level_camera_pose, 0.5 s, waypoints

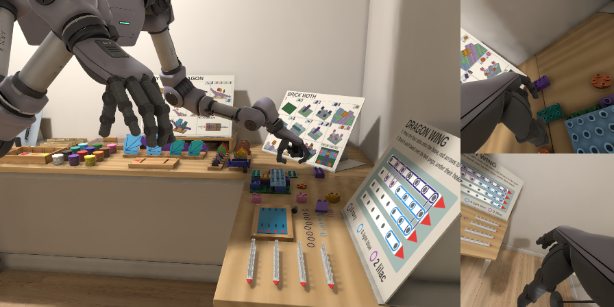R -144 107 550, 0 100 0, 88 0 -48, 96, tips 15 -12 123, 26 105 124, 5 106 125, -16 106 122, -40 102 103. L 220 370 1307, 1 100 1, -99 1 -10, 24, tips 16 -20 108, 23 -74 110, 5 -44 74, -11 -40 66, -27 -38 59. Base. Camera 414, 0 25 97, 100 1 0
R464527387500600500588500452096t500500500i500500500m500500500r500500500l500500500 L555593577501600501401501490024t500500500i500500500m500500500r500500500l500500500 B500500500

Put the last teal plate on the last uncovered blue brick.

L555605577500600500400500491025m500500499
